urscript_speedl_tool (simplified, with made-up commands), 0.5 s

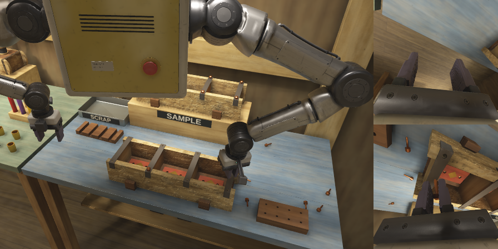R 169 735 714, -3 99 13, -96 1 -28, 14. L -487 698 843, 0 100 0, 100 0 0, 61. Base. Camera 888, 1 60 80, 100 -2 0

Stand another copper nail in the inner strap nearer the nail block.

right: speedl(in_tool([-0.040, 0.221, -0.012, 0.33, -0.91, 0.80]), a=5)
right: rq_move(255)
left: speedl(in_tool([0.000, 0.000, 0.000, 0.00, 0.00, 0.00]), a=5)
left: rq_move(90)
set_base([0.000, 0.000, 0.000])
